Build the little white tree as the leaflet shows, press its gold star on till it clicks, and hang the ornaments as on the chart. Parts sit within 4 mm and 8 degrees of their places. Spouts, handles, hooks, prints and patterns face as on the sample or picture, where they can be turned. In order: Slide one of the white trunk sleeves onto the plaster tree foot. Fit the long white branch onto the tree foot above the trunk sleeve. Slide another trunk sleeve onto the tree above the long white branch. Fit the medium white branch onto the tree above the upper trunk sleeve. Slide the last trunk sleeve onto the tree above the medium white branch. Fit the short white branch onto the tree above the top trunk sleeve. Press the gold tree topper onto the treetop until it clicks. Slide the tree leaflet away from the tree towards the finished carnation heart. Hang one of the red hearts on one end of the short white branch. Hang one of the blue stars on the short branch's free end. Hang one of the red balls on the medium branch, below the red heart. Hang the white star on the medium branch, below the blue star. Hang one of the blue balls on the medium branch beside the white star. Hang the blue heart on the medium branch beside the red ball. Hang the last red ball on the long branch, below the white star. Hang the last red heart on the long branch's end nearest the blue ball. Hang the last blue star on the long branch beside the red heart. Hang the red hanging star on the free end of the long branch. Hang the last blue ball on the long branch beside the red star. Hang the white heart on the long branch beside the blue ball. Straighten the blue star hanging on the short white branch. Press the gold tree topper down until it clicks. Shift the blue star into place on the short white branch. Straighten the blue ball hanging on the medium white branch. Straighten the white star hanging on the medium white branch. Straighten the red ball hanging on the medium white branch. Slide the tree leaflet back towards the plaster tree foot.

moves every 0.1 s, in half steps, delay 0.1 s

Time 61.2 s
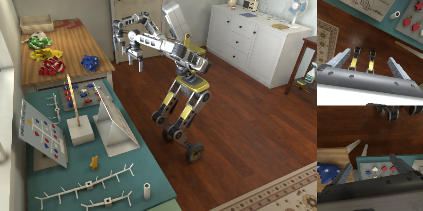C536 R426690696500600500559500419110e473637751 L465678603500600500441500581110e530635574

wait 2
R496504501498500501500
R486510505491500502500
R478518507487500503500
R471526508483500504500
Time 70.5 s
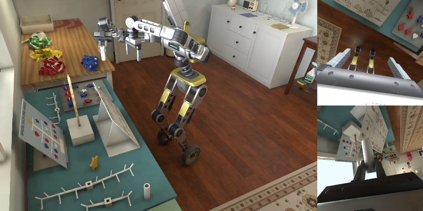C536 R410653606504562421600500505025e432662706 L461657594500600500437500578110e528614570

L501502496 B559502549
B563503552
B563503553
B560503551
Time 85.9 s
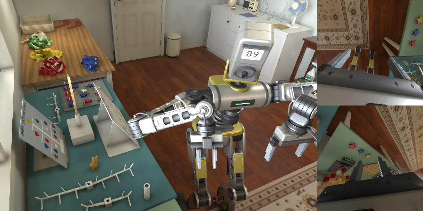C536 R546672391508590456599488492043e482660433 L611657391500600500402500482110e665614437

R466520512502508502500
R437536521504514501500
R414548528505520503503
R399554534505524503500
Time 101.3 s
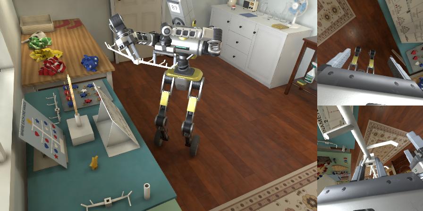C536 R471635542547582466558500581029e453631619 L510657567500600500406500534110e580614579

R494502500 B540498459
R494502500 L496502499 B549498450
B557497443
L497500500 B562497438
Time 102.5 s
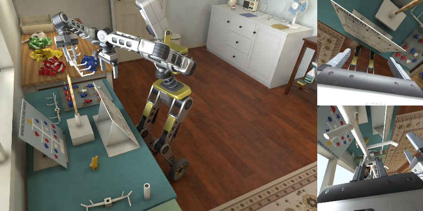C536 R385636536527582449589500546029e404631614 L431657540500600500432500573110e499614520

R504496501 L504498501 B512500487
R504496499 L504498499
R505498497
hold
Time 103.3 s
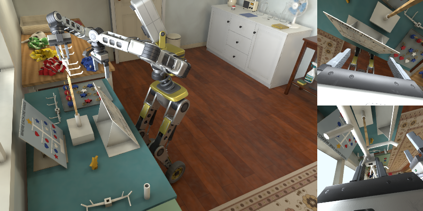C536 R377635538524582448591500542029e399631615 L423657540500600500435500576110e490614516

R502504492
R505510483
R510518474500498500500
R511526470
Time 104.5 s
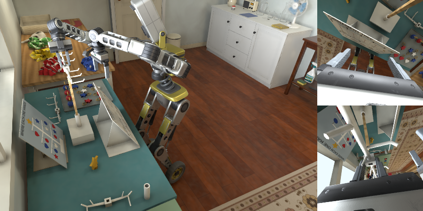C536 R379642531524582448591500542029e400635611 L423657540500600500435500576110e490614516

R500524500
R500534500
R500540500
R500540500
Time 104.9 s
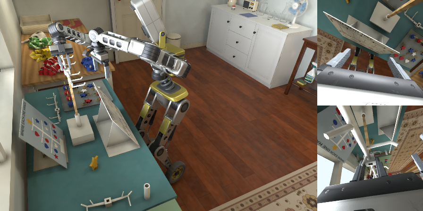C536 R379648531524582448591500542029e398639613 L423657540500600500435500576110e490614516

R500536500
R500532500
R499542502
R498562499
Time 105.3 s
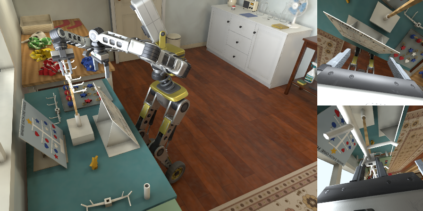C536 R380655531524582448591500542029e395644615 L423657540500600500435500576110e490614516

R498574499e487542521
R498586499e488544526
R498592499
R498594499
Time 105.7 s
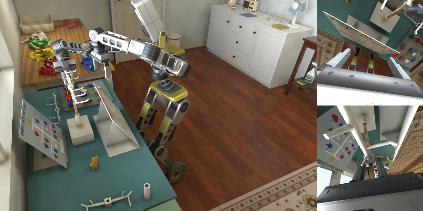C536 R380672531525582448591500542029e393653620 L423657540500600500435500576110e490614516

R498594501
R498594499
R498592499
R498592499
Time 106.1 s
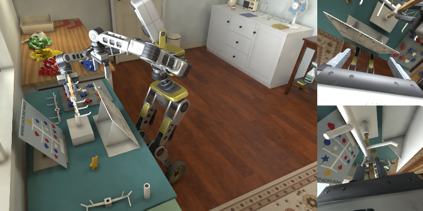C536 R380692531525582448590500543029e392665624 L423657540500600500435500576110e490614516

R498590501
R500584500e504532507
R500568500
R500550500
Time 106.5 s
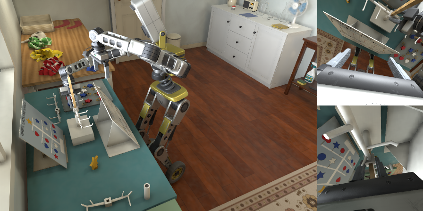C536 R379711531524582448591500542029e393674625 L423657540500600500435500576110e490614516

R500528500
R500514500
hold
hold
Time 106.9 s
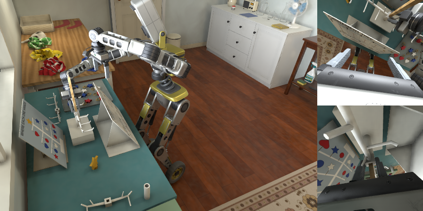C536 R379716531524582448591500542029e394677626 L423657540500600500435500576110e490614516

R500502500500500500516 L508508488
L518518474499502502500
L534532450498502506500
R499496502 L549544429498500508460
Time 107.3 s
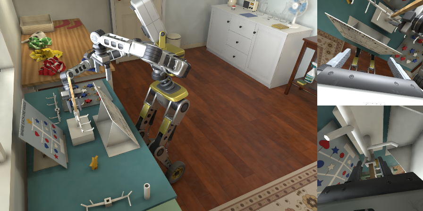C536 R379717531524582448591500542045e394677626 L426660536499600500436500577110e492615513

R496488507 L559554418498500508460
R493478515 L560556414498498508460e582524437
R490462533504500501500 L560558414496496507475
R488450553510500503500 L560558414493494508500
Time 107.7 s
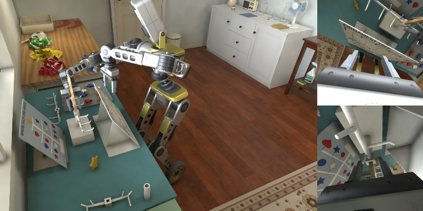C536 R378713533524582448591500542045e394676627 L438671519493600498435497576055e508620499

R490448574517498507500 L559560411491494510500
R496454595522498509500 L559560411489492509500
R501462611527498508500 L559560411489488509500e583534475
R507474619529498509500 L557560411486486510500
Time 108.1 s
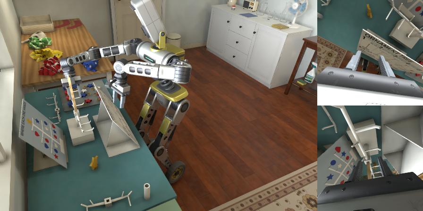C536 R377703551520589459590499543045e391670637 L451684500486599490432497573052e526628489

R513486621529498509500 L555560410484486510500
R517492622529498509500 L555562410484484510500
R520498625529498509500 L553562410482482511500
R523500624529498509500e515480580 L553562408479480513500
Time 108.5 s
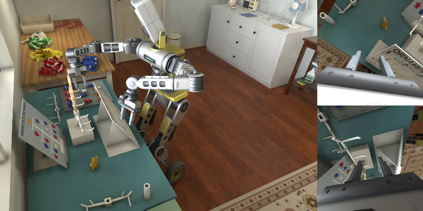C536 R380700576513597478590497543045e390665654 L463697480480595478424499565052e543637486

R523502624527498508500e521478582 L553562408478478512500
R521500622527498508500 L553562408478476512500
R520500619527500508500 L552564407476472511500
R517496610525500508500 L550564405473470513500
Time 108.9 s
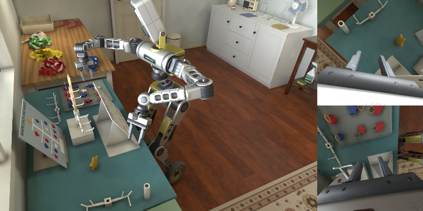C536 R384700603507600497590495543045e395661671 L474711461477588459414501551052e556646487

R511496581519498506500 L548564404469466513500
R508496550512498502500 L548564404467464513500
R503500524506500500500 L543562407465462510500
L538556416465462510500
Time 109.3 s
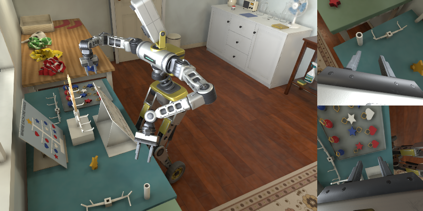C536 R386699618503600509590494543045e400659681 L485725440483575436404502528052e559653487

L527540439472470508500
L516524461484480505500
L506510481491490503500
hold
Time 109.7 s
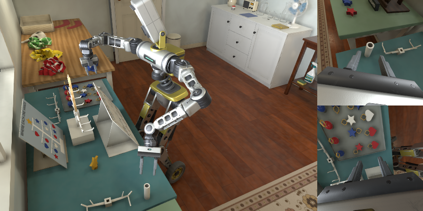C536 R386699618503600509590493543045e400659682 L490733428493562422400500509052e553658485

hold
hold
L500504494
L498512485
L497522474
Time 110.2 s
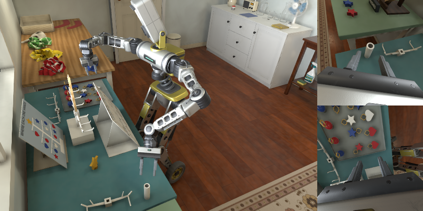C536 R386699618503600509590493543045e400659682 L490733428493561421400500508052e552659485

L498530464
L498534458
L498532460
L498526466
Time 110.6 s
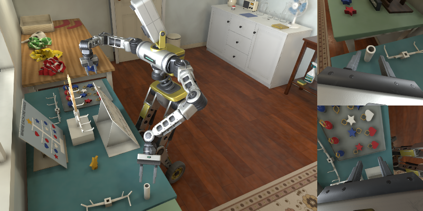C536 R386699618503600509590493543045e400659682 L490739421494561421400500508052e547662484

L499520475
L498512485
L500506494
hold
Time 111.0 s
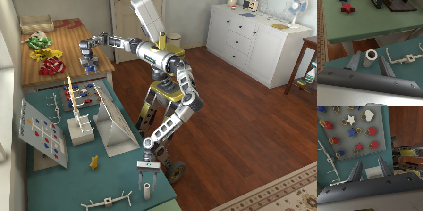C536 R386699618503600509590493543045e400659682 L489744415493561421400500508052e542664484

hold
L498500499502500501460
L500500500502500501460
L500500500500500500460
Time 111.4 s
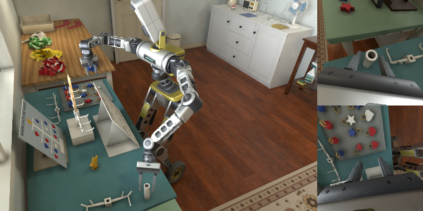C536 R386699618503600509590493543045e400659682 L489744414493562422400500508035e542664484

L500500500500500500474
hold
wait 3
L500492500
L499482502
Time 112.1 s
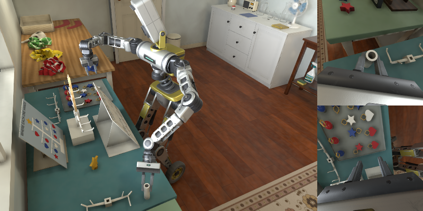C536 R386699618503600509590493543045e400659682 L489744415493562422400500508025e542664484

L494464505503494509500
L488450511508486523500
L478440523516476543500
L469438532525468556500
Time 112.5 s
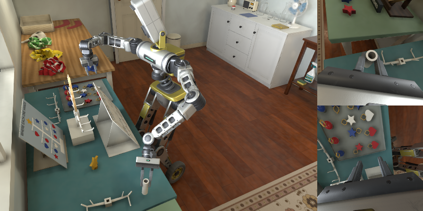C536 R386699618503600509590493543045e400659682 L487735416491564424401488501025e546661484

L459434540529462561500
L452432548531460562500e522478503
L446426554534456561500e511476504
L443424558536454559500
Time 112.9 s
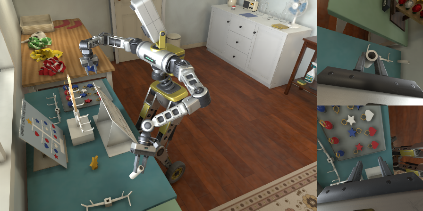C536 R386699618503600509590493543045e400659682 L478721426480573435420449467025e553657485

L437422562537454555500
L434420565540454552500
L431420569542454548500
L430420571543454545500
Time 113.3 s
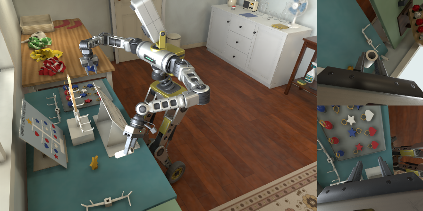C536 R386699618503600509590493543045e400659682 L465704439469580448462440430025e552653485

L430422571542454540500e464476495
L430422571543454538500e455468497
L428424572546454535500
L428424572546454533500
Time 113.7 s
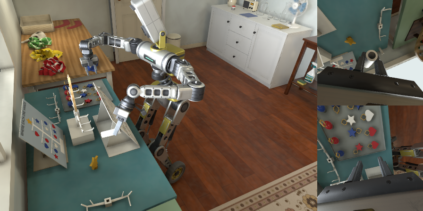C536 R386699618503600509590493543045e400659682 L450687455460583462506461408025e544648484

R500498500 L427424574547454531500
L429426574548454527500
L429428574549452523500
L427428576552452522500
